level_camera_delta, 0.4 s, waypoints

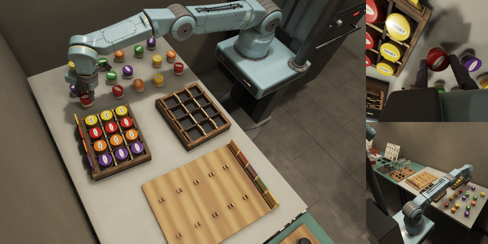R -264 773 587, -6 98 -17, -94 0 35, 41. Base. Camera 861, 8 84 54, 100 -9 0

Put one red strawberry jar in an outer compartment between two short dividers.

R524458501502484500490 B500500500
